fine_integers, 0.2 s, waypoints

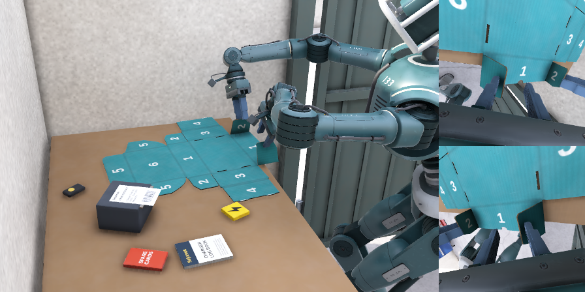R 566 -92 82, -31 37 -87, 56 -67 -49, 45. L 457 36 82, 32 -38 -87, 55 -68 49, 45. Base. Camera 172 1358 756, 28 -84 -47, -95 -32 1
56559,-9225,8166,-24948,-9098,2332,4495,45694,3553,8237,24928,8855,2408,4454,0,0,0

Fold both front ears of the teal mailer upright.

55305,-7649,6160,-24847,-9069,2335,4493,47117,1871,6331,24825,8841,2444,4455,20,-9,1
